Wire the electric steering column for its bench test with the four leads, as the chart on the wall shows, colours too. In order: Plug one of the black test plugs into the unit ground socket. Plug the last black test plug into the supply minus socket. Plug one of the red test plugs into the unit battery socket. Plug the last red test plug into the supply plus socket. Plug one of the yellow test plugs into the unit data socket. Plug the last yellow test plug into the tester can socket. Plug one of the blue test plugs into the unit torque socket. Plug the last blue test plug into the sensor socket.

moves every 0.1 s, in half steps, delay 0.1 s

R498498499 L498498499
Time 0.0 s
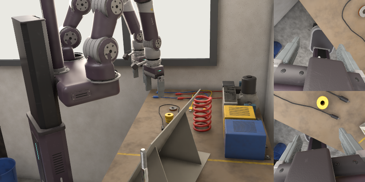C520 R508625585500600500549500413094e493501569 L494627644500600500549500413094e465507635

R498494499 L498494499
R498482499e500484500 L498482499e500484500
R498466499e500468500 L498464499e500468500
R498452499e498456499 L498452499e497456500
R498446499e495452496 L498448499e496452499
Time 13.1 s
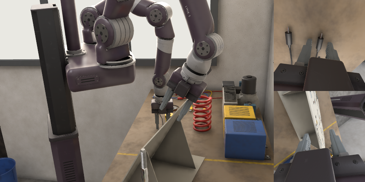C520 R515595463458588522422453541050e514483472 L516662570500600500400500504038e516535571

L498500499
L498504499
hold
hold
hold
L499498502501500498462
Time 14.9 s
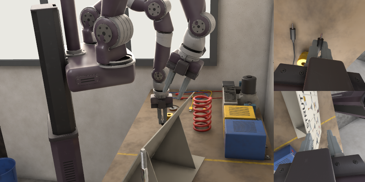C520 R518586483464592514415462536038e509473488 L516655571500600500400500505013e515528571

R515500609498490486500 L493468512
R515498609498488486500 L489470520
R515498609498488486500 L484472526
R515500612500490484500 L482472529
R517500611501490486500 L481474531
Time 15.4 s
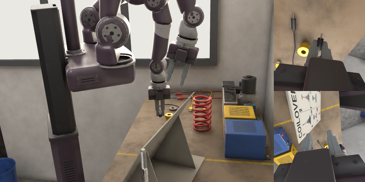C520 R523587512474597506407474527038e507469506 L513646575500600500400500504013e514520574

R515502609501488486500 L482476532
R515508609501488486500 L483476530
R514524604502490488500 L483474530
R513544595502492488500 L483476530
R512564584502492488500 L482476529
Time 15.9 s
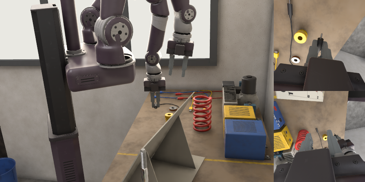C520 R528591540486599501402486517038e507471523 L509640584500600500400500505013e514513582

R511580570502492491500 L482476529
R508590560503494493500 L482476529
R507594552503496493500 L482476529
R505596548502494491500 L482476529
R505596548502494491500 L484478526
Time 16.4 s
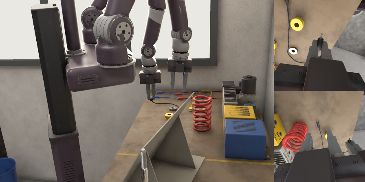C520 R532614558493600500401493511038e518488542 L505633592501600500400501505013e512507591

R507598549502496491500 L486480524
R508596547502496491500 L487482520
R505582542502494494500 L490486515
R504566534502496494500 L490488512
R502536517
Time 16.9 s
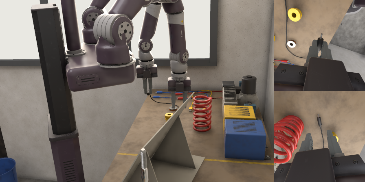C520 R534639570498600499400499506038e523512557 L502629598500600500400500504013e510502598

R499510504
L500498497
hold
hold
hold
hold
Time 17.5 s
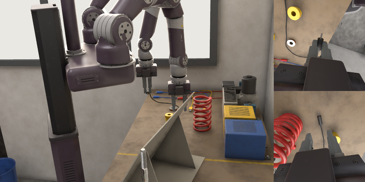C520 R534642571500600500400500505038e523516560 L502628599500600500400500504013e510502599

R500498497
hold
hold
hold
R495522496
R493546492
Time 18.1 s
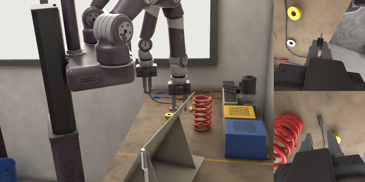C520 R534642571500600500400500505038e523516560 L502628599500600500400500504013e510502599

R493556489
R495554491
R495546493
R497538498
R498534499
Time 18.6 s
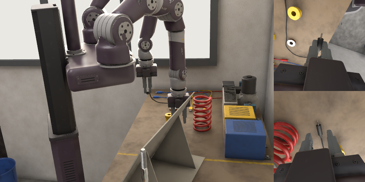C520 R533657569500600500400500505038e525529561 L502628599500600500400500504013e510502599

R498530499
R498518499
hold
hold
hold
hold
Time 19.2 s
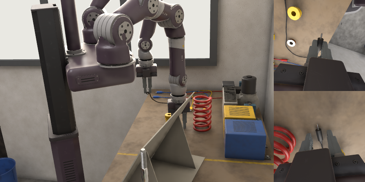C520 R533662569500600500400500505038e526536561 L501628599500600500400500504013e510502599

R498500499
R498502499500498500500
hold
hold
hold
R497498498500500500462
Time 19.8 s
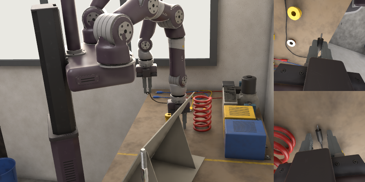C520 R533663569500600500400500505038e526536561 L502628599500600500400500504013e510502599

hold
R498500499
hold
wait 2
R500470500 L504472511500498500500
R500440500 L511444524500496500500
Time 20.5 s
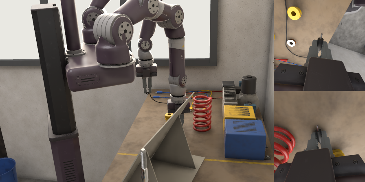C520 R533663569500600500400500505013e526536561 L501628599500600500400500504013e510502599

R499418502 L513422536499492502500
R499410504500498500500 L516412541500490500500
R503402510500496500500 L521412547502488501500
R503396512499494502500 L528418555502488501500
R504396514499494502500 L533434567500484503500
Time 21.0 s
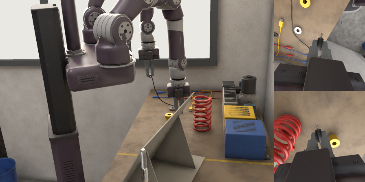C520 R533641571501600501400501503013e523516559 L506608609501600500400501497013e496482607

R506394515499494502500e480410484 L538450581502482501500e479482519
R504396514499494502500 L543472591502480501500
R506396515499492502500 L543490593500478500500
R508398522499490502500 L543502593501478498500
R512404533499486502500 L543510593503480500500
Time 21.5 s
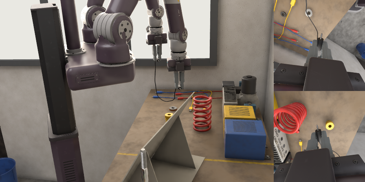C520 R535613575500600501400500497013e516492553 L517597631500600499402499480013e490477619

R522432556499476502500 L543524591503480500500
R530462578500468500500 L539528585503482500500
R535504587500466500500 L530490565503486500500
R532524582501466498500 L519444541503490500500
R520488555501476498500 L508426516
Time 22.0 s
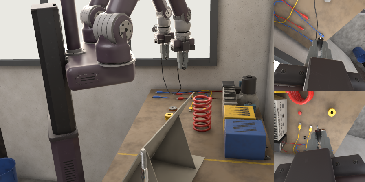C520 R542600592499600499403499474013e514490556 L528600654499600499407499464013e495485631

R509440527504488498500 L499432502
R502426507503494500500 L497456495
R498436499500498500500 L498482496500500500500
R500464500 L500496500
hold
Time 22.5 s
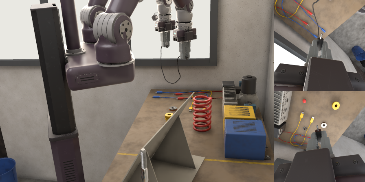C520 R545588600500600501407500462013e512488556 L529586656500600500407500462013e490479628

hold
hold
hold
hold
R498498496 L498498496
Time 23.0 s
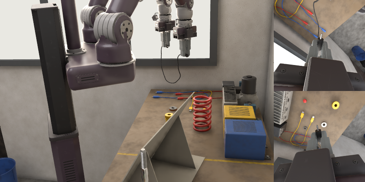C520 R545587601500600500407500462013e512487556 L529587656500600500407500462013e490479628

R498498493 L498498493
hold
hold
hold
hold
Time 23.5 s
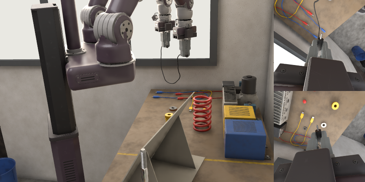C520 R545587600500600500407500462013e512487556 L529587655500600500407500462013e490478628

R502486476500474500500 L500486484500474500500
R507474449500446500500 L501474470500446500500
R509468431500428500500 L501466460500428500500
R511464419500416500500 L501462454500416500500
R511462419498412499500 L502462456500412500500
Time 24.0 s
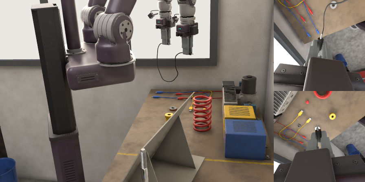C520 R547582589500600501431501427013e511481550 L529581649500600500432500427013e488475624

R512460418497410500500 L502462456500410500500
R514462419497410500500 L501462457500410500500
R511464422497414500500 L501464457499416502500
R509468431498424499500 L502468463499426502500
R508474445498442499500 L501474470500442500500
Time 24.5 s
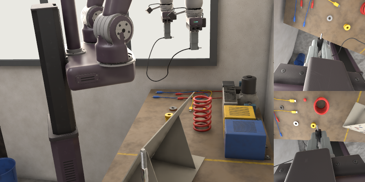C520 R550572568500600501507501400013e508472535 L530572638500600501507501400013e483469615

R504486470497468500500 L499484482498466499500
R499494489497488500500
hold
L499500502
hold
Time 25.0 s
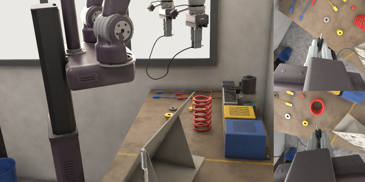C520 R551570563500600500528500404013e507469531 L530569635500600500528500404013e481468613

hold
R498500499
L498498499
hold
R497498500
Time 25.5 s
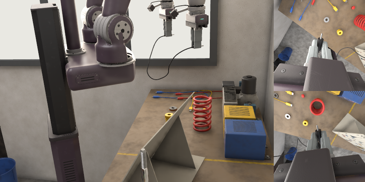C520 R551570563500600500528500404013e507469531 L530569635500600500528500404013e481468613

hold
hold
L498498499
hold
B503503500
B510512500
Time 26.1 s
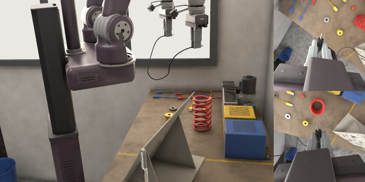C520 R551570563500600500528500404013e507469531 L530569635500600500528500404013e481468613

B520523500
B529533501
B534538501
B534538501
B530534501
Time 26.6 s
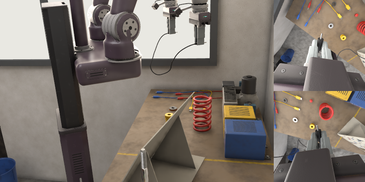C520 R558570579500600500528500404013e515469547 L538569651500600500528500404013e489468630

B522526501
B512513500
hold
hold
hold
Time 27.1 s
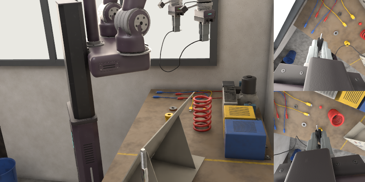C520 R565570594500600500528500404013e520469560 L544569666500600499528499404013e495467642

hold
hold
hold
hold
hold
